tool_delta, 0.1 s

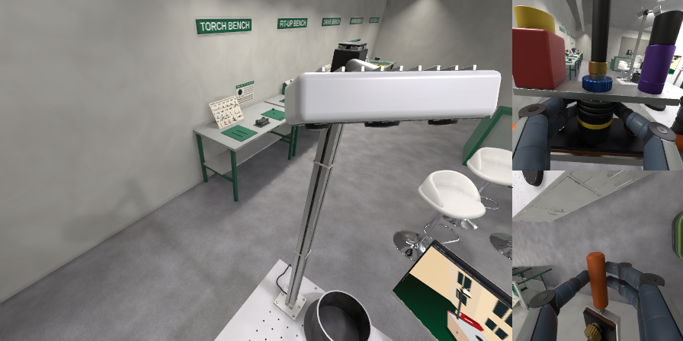R -1255 731 -198, 37 87 32, -64 48 -60, 17, tips 0 -17 145, 12 17 145, -12 17 145. L -1342 688 -90, 73 10 68, 68 -1 -73, 39, tips 0 26 144, 12 -31 146, -12 -30 146. Base. Camera 1866, 1 59 81, 100 -1 0

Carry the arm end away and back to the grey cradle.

R500500500500500500485t500528486i500476489m500472485 L503500499500500500485t500471487i500527491m500527491 B519499500
